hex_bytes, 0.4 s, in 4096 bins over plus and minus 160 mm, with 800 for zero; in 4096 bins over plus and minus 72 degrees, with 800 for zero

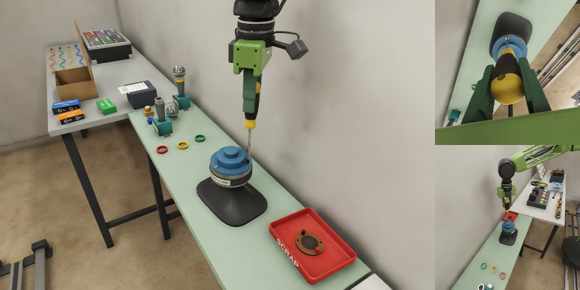R 64 254 504, 0 100 1, -34 1 -94, 32. Base. Camera 530, -1 57 82, 100 2 0

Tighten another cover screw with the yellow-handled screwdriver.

7F07FC80180C803BDBFFF800800800
